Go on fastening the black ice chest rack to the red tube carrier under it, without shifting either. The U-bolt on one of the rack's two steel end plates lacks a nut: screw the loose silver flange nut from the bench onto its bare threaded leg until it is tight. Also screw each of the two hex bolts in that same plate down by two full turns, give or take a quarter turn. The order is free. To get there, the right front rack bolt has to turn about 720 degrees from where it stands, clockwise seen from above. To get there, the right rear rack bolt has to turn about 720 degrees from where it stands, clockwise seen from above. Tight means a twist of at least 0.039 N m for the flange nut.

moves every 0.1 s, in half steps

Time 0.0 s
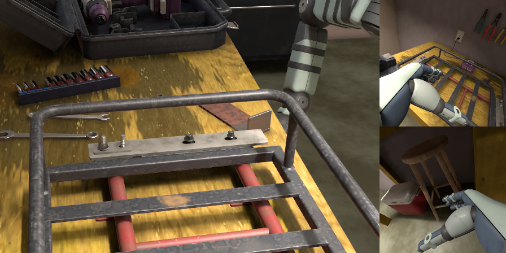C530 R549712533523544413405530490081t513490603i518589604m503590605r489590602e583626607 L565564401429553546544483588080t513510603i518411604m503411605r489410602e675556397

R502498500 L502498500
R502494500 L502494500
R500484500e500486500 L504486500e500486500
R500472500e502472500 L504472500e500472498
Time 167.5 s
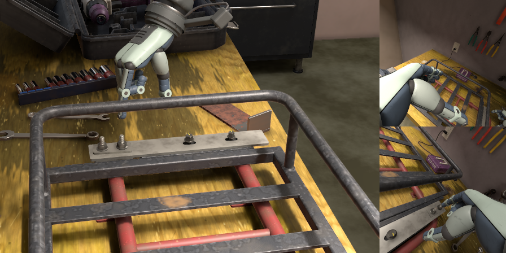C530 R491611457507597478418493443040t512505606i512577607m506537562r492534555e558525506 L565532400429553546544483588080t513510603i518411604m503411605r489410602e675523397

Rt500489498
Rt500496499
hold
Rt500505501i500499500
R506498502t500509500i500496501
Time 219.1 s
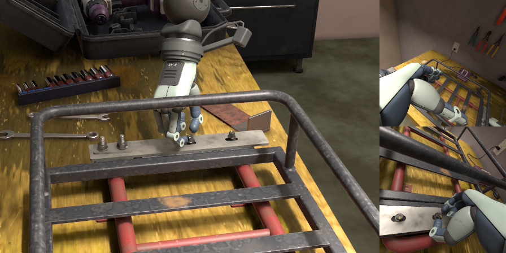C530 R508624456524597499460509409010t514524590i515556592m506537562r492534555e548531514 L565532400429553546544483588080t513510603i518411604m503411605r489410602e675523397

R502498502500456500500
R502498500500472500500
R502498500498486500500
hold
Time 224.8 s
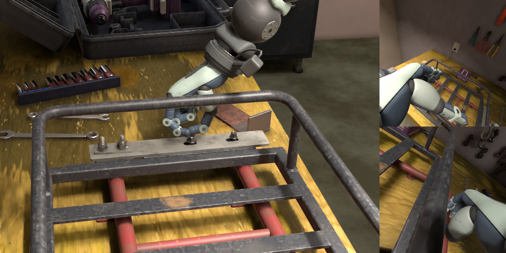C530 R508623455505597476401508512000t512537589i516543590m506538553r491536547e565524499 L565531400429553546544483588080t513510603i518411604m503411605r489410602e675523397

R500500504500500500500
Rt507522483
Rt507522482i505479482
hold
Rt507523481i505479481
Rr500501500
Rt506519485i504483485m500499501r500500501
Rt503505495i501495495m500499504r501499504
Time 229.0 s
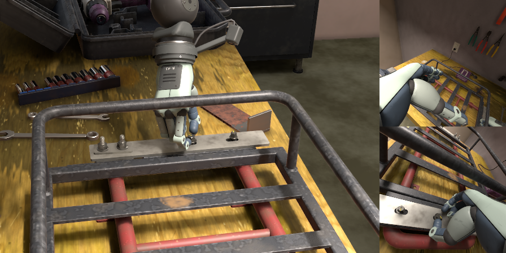C530 R508624455524597502473509404010t515523591i514556591m506537562r492534555e545535514 L565531400429553546544483588080t513510603i518411604m503411605r489410602e675523397

Rt500501500i500498500
Rt500505500i501495500
hold
Ri501495500
Ri500495500
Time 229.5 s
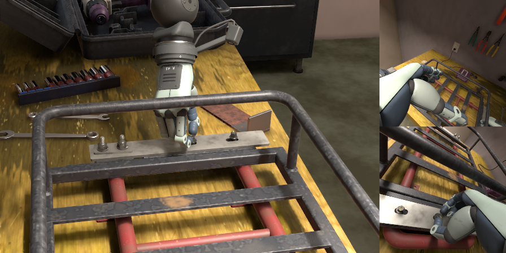C530 R508624455524597502473509404004t515527591i515551592m506537562r492534555e545535514 L565531400429553546544483588080t513510603i518411604m503411605r489410602e675523397

Rt500497500i500495500
Ri500495500
R502500502t501503498i501496498
Rm500500499r500500499
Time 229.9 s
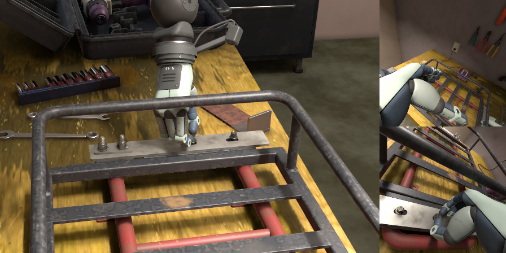C530 R508624454524597502473509404003t515526590i516546592m506537562r492534555e545535514 L565532400429553546544483588080t513510603i518411604m503411605r489410602e675523397

Rt500506498i501496497m500500498r500500498
hold
Rt500504499m500500498
Ri501494497r500500499
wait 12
Rt500502499i501497498
Rt500499500i500499500
Ri500501500
Rt500499500
Rt500498500i500502500
hold
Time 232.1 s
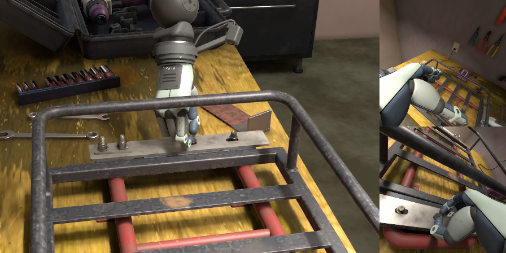C530 R508624455524597502473509404004t515526590i516549592m506537559r492534553e545535514 L565531400429553546544483588080t513510603i518411604m503411605r489410602e675523397

Rt500495500i499506500
Ri499507500m500500501r500500501
Rt500498501m500500502r500500502
Rt500501501i500502500
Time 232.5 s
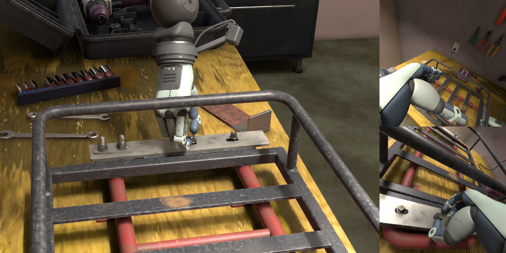C530 R508624455524597502473509404011t515523591i515556592m506537561r492534554e545535514 L565531400429553546544483588080t513510603i518411604m503411605r489410602e675523397

Rm500500502r500500502
hold
hold
hold
R502498502
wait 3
R502498502t500503500i500496500
R502496502t500504500i500495500
Ri501495500
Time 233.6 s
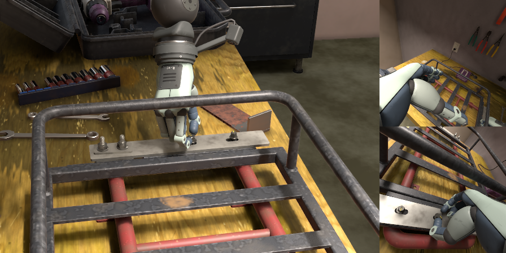C530 R508624455524597502473509404006t515526591i515552592m506537562r492534555e545535515 L565531400429553546544483588080t513510603i518411604m503411605r489410602e675523397

Rt500503500i501495500
Ri501495500
Ri500495500
Rt500499499i500499499
Rt500503497i500496497m500500499r500500499
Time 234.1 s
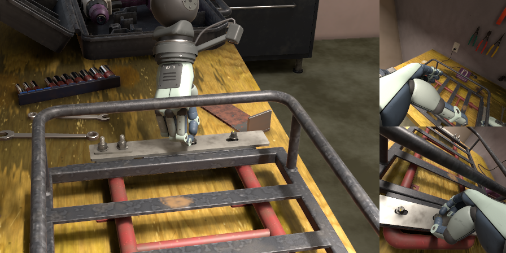C530 R508624455524597502473509404002t515528591i515547593m506537562r492534555e545535515 L565531400429553546544483588080t513510603i518411604m503411605r489410602e675523397

Rt500505497i501495497
Rm500500498r500500498
Ri501494497
Rt500506498m500500498r500500498
Ri501493497m500500497r500500498
Rt501507497i502492496r500500498
Rt501508497m500500497r500500498
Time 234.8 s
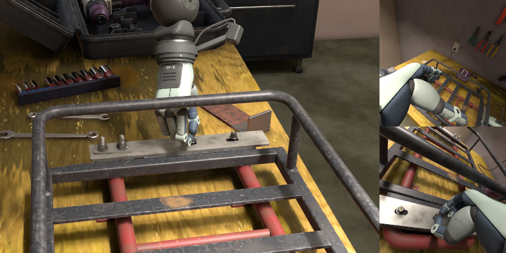C530 R508624455524597502473509404001t515528591i516547592m506537558r492534552e545535515 L565531400429553546544483588080t513510603i518411604m503411605r489410602e675523397

Rt501508496i502491495r500501498
Rt500509496
Rt500510495i500490494
R504500504500502500500i499489494
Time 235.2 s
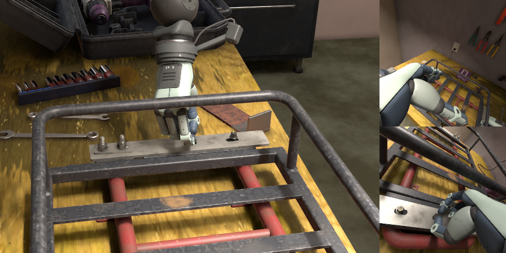C530 R508624455524597502473509404001t515528591i519547592m506537556r492535550e545535515 L565532400429553546544483588080t513510603i518411604m503411605r489410602e675523397

R504500504500516500500t501511494i499489493m500500501
R502502504500530500500i500488493
R502502506500538500500t503512493i501487492
R502502506500538500500t504513493
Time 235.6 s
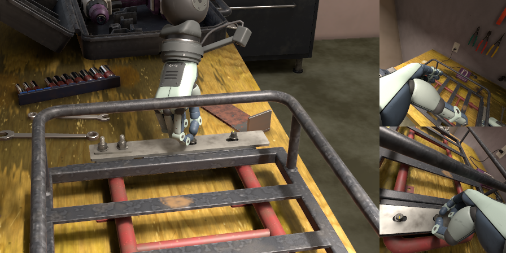C530 R508624455524597497455508411001t513528591i515547592m506537557r492535550e548531515 L565531400429553546544483588080t513510603i518411604m503411605r489410602e675523397

R502502506500536500500
R502502506500532500500t504514492m500500499
R504502504500534500500i502486491
R504502504500538500500t505515492i503486491
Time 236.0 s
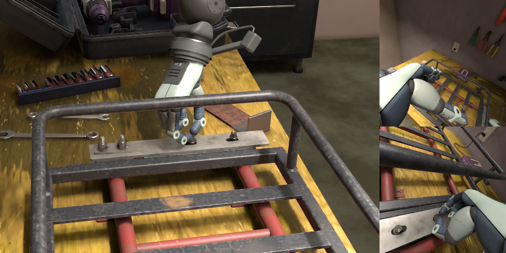C530 R508624455522597491434508425001t513529590i516547592m506537556r492535550e551528513 L565532400429553546544483588080t513510603i518411604m503411605r489410602e675523397

R504502504500540500500t505515491i503485490
R504502506500536500500
R502502506502522500500t506517490i503484488
hold
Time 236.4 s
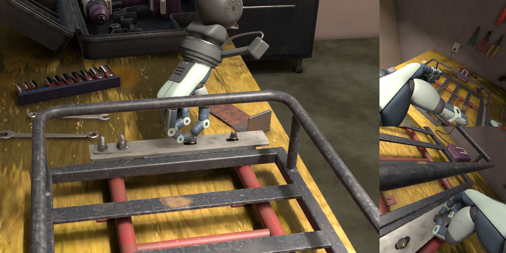C530 R508624455519597486418508443001t512529590i516547592m506537556r492535550e555525511 L565532400429553546544483588080t513510603i518411604m503411605r489410602e675523397

R502502504500504500500t507518489i504483487m500500499r500500499
hold
Rt507519488i504482486
hold
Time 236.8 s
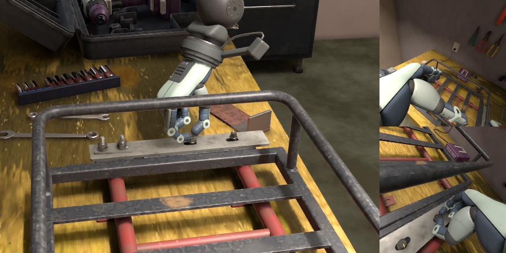C530 R508624455519597486418508444001t512529590i516547592m506537555r492535549e555525511 L565531400429553546544483588080t513510603i518411604m503411605r489410602e675523397

R504502504500506498500
R504502506500520498500t507521487i505481485m500500499r500501499
R504502506500534500500
R504504506502540500500t507521486i505480484
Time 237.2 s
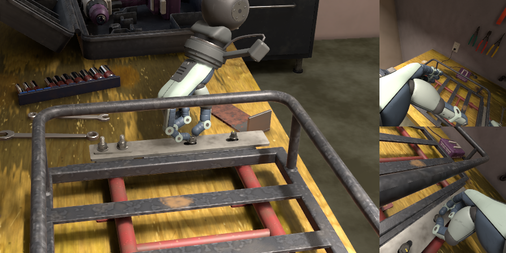C530 R508624455518597483411508455001t512529590i515547592m506537555r492536548e557524509 L565532400429553546544483588080t513510603i518411604m503411605r489410602e675523397

R504504504502540500500t507522485
R506504504500540500500i505479483
R506504504500540500500t508523484m500501499
R506504504500540498500i506478482r500500499
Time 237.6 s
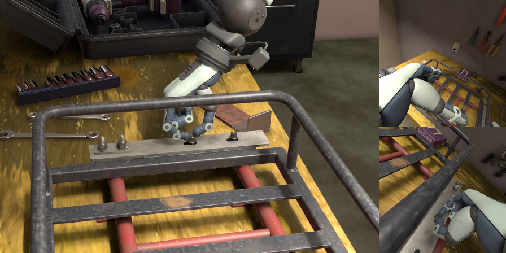C530 R508624455512597479402508483000t512529590i516547592m506537554r492536548e561523504 L565531400429553546544483588080t513510603i518411604m503411605r489410602e675523397

R506504504500540498500t508524483i506478481
R506504502500540500500
R506504502500538500500t508525482i506477480
R506504502500530498500
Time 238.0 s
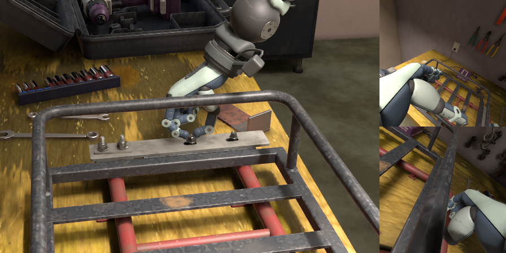C530 R508624455505597476401508512001t513529591i516547592m506538553r492536547e565524499 L565532400429553546544483588080t513510603i518411604m503411605r489410602e675523397

R506504502500522498500
hold
R504504502500506500500
hold
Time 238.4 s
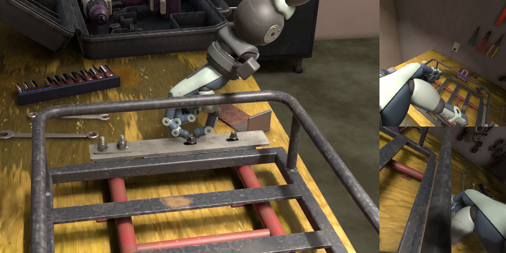C530 R508624455503597476403508522001t513529591i516547592m506538553r492536547e566525497 L565532400429553546544483588080t513510603i518411604m503411605r489410602e675523397

hold
R502504500500500498500
R498504500
R494504500
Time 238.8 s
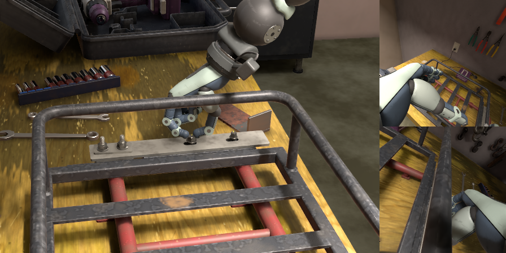C530 R508624455503597476403509522001t513529591i516547592m506538553r492536547e565525497 L565531400429553546544483588080t513510603i518411604m503411605r489410602e675523397

R492504499
hold
hold
hold
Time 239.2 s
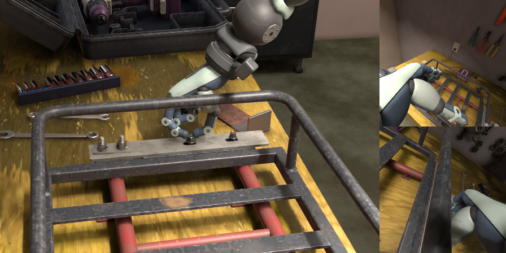C530 R508624455504597476403509522001t513529591i516547592m506538553r492536547e565526497 L566531400429553546544483588080t513510603i518411604m503411605r489410602e675523397

hold
R500500502500500500500
hold
hold
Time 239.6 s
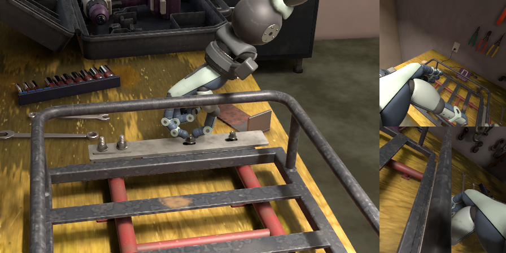C530 R508623455504597476403509521001t513529591i516547592m506538553r492536547e565525497 L565532400429553546544483588080t513510603i518411604m503411605r489410602e675523397

hold
R502498504500500500500
hold
Rt508525481m500500499
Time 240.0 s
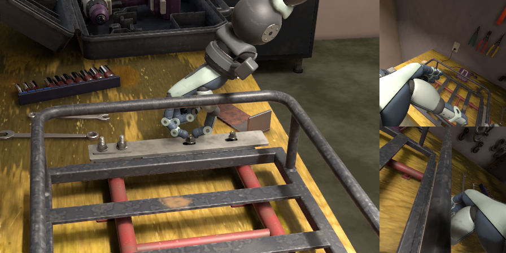C530 R508623455504597477403509521001t513529591i516547593m506538553r492536547e565525498 L565532400429553546544483588080t513510603i518411604m503411605r489410602e675523397

hold
Rt508525482i505478481
Rt504513493i502488492
Rt499500500i500499500m500500501
R500500502t500499500i500501500
hold
Rt500498500i499502500
Rt500497500i499502500
Rt500494500i499506500m500500501r500500501
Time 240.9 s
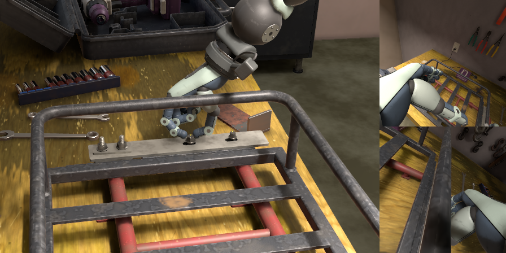C530 R508624455504597477403509521003t513527591i515548593m506538553r492536547e565525497 L565531400429553546544483588080t513510603i518411604m503411605r489410602e675523397

Rt500494500i499508499m500499504r500499504
Rt501497500i499506499m500499506
Rm499499506r500499505
Rt501501500m499500505r500499504
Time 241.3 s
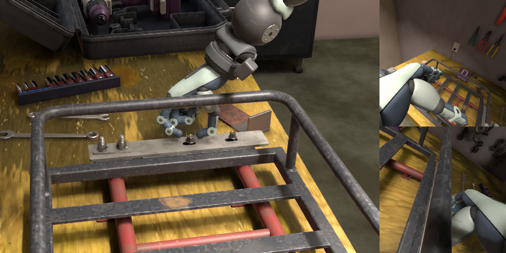C530 R508624455504597477403509521011t514522591i514555592m506537559r492535552e565525497 L565532400429553546544483588080t513510603i518411604m503411605r489410602e675523397

Rr500499504
hold
hold
R500500502498492500500
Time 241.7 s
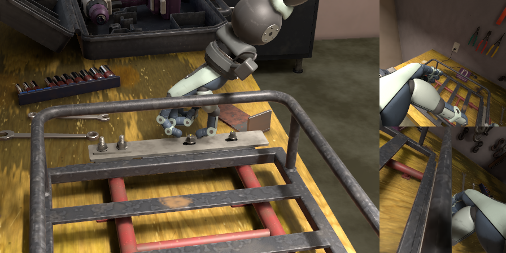C530 R508624455504597477403509521011t514523591i514556592m505537562r492534555e565525497 L565532400429553546544483588080t513510603i518411604m503411605r489410602e675523397

R496502500498478502500
R496502500500460502500
R498502502500444500500
R500500502498434500500
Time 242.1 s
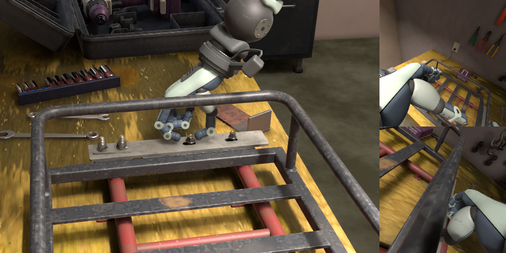C530 R507624455510597478401509493011t514523591i514556592m505537562r492534555e562524502 L565532400429553546544483588080t513510603i518411604m503411605r489410602e675523397

R500498502498428500500
R500498502500424500500
R500498502500424500500
R502500500500424500500
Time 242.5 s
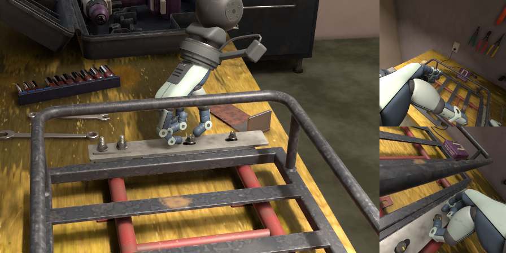C530 R507624455520597487420509441011t514523591i514556592m505537562r492534555e554526511 L565531400429553546544483588080t513510603i518411604m503411605r489410602e675523397

R502500498498424500500
R502498500498430500500
R502498502500436500500
R504498500500450502500
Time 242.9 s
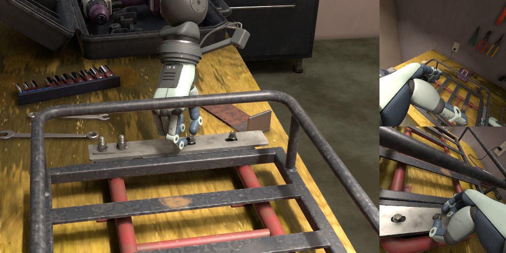C530 R508624455524597498456509411011t514523591i514556592m505537562r492534555e546533515 L565532400429553546544483588080t513510603i518411604m503411605r489410602e675523397

R504500500498466500500
R502500502500480500500
R502498502500492500500
hold
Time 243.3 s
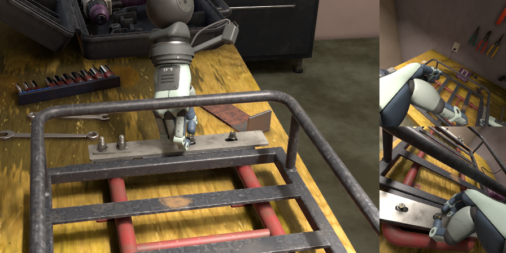C530 R508624455524597503478509403011t514523591i514556592m505537562r492534555e544537515 L565531400429553546544483588080t513510603i518411604m503411605r489410602e675523397

hold
R502498502500502500500
R502498502500506500500t500504500i500496500
R502498502500510500500i501495500
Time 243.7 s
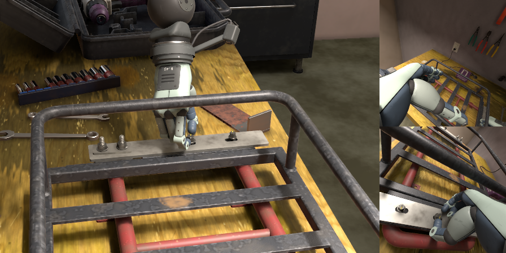C530 R508624455524597502476509403008t514525591i514554592m505537562r492534555e544536515 L565531400429553546544483588080t513510603i518411604m503411605r489410602e675523397

R502498504500508500500i501495500
Rt501502500i501495500
Rt500502500i500495500
Ri500495500
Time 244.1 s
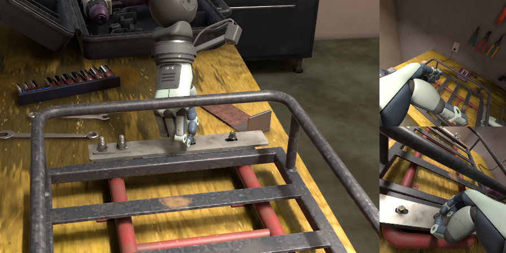C530 R508624455524597502473509404002t515528591i515549592m505537562r492534555e545536515 L565531400429553546544483588080t513510603i518411604m503411605r489410602e675523397

Rt500502500i500499500
Rt500503497i501495497
Rt501509494i502490493m500500498r500500498
Rt501505497i502493496m500500497
Rt501506497i502492496r500500498
R502498502t501507497r500500498
Ri501491495m500500499r500501498
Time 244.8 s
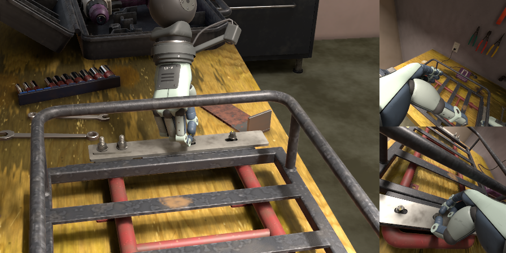C530 R508624455524597502473509404001t515528590i517548592m505537559r492534553e545536515 L565532400429553546544483588080t513510603i518411604m503411605r489410602e675523397

Rt500508496i500490494
hold
Rt501510495i502489494m500500499
hold
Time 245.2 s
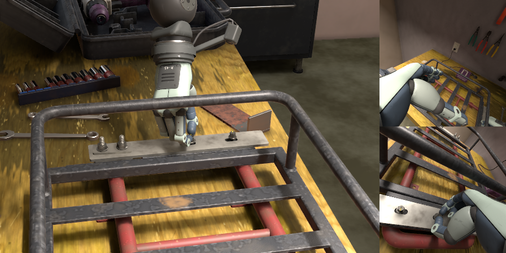C530 R508624455524597502473509404001t515529590i516548592m505537558r492535552e545535515 L565531400429553546544483588080t513510603i518411604m503411605r489410602e675523397

Rt501511495i502488493r500500499
R504500502500504500500
R504500502500516500500t501513494i499487492m500500499
R502500504500530500500t503513493i501486491
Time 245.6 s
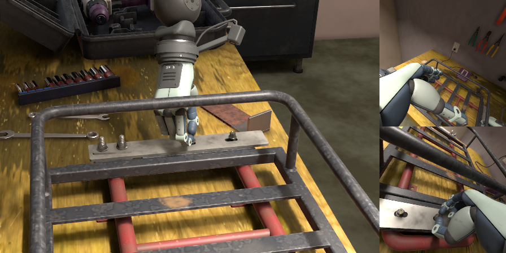C530 R508624455524597500468509406001t513528591i517547592m505537557r492535551e546534515 L565531400429553546544483588080t513510603i518411604m503411605r489410602e675523397

R502502506500538500500
R502502506500538500500t504515492r500500499
R504502506500536500500
R504502504500534500500t505516491i503485490m500500499
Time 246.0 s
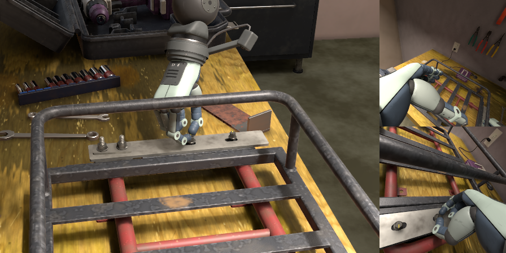C530 R508624455523597493440508420000t512529590i516547592m505537557r492535550e549529514 L565532400429553546544483588080t513510603i518411604m503411605r489410602e675523397

R504502504500536500500
R504502504500538500500t506517490i503484489
R504502506502538498500
R504502506502538498500t507518489i504483487r500501499
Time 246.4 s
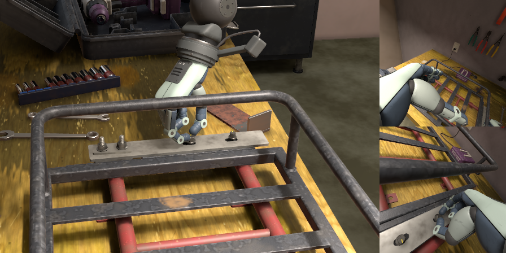C530 R508624455521597487423508437000t511529590i516547592m505537556r492535550e553526512 L565532400429553546544483588080t513510603i518411604m503411605r489410602e675523397

R504502506500540500500
R506502504500540500500t508519488i504482486m500500499
R506502504500540498500
R506502504500540498500
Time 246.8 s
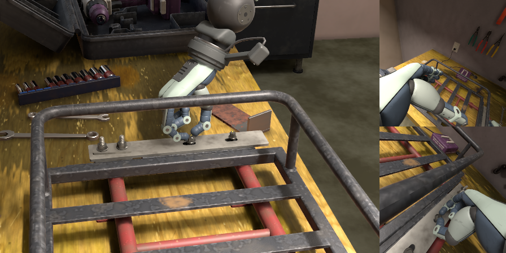C530 R508624455516597481407508465000t511529590i516547592m505537555r492536549e557524508 L565532400429553546544483588080t513510603i518411604m503411605r489410602e675523397

R506502504500540500500t508520487i505481485r500500499
R506502504500538500500t508521486i505480484m500501499
R506502504500538498500
R506504504500540498500t508522485i505480483
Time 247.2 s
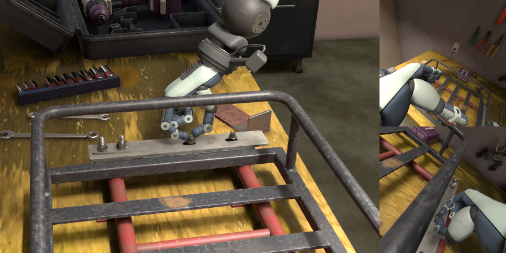C530 R508624455510597477401508493001t511529591i516547592m505538554r492536548e562523503 L565532400429553546544483588080t513510603i518411604m503411605r489410602e675523397

R506504502502540498500
R506504502502538498500t508523484i505479482
R506504502500532498500
R506504502500522498500t509524483i506478481m500500499r500500499
